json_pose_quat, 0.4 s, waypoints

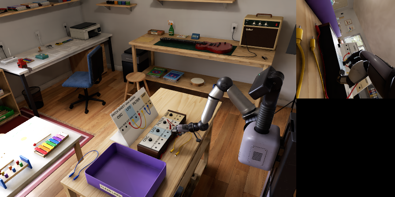R 534 -79 71, 61 -9 -79, 71 50 49, 13, tips 14 21 91, 14 57 91, 5 36 62, -9 34 56. Base. Camera 143 1022 1068, 40 -76 -52, -90 -44 -4
{"arm": {"position": [0.534, -0.079, 0.071], "rotation": [0.302, 0.482, 0.813, 0.124], "gripper": 0.013, "thumb": [0.014, 0.021, 0.091], "index": [0.014, 0.057, 0.091], "middle": [0.005, 0.036, 0.062], "ring": [-0.009, 0.034, 0.056]}, "base": [0.000, 0.000, 0.000]}

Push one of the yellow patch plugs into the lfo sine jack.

{"arm": {"position": [0.512, -0.048, 0.054], "rotation": [0.120, 0.621, 0.756, 0.165], "index": [0.015, 0.058, 0.091], "ring": [-0.009, 0.034, 0.055]}}
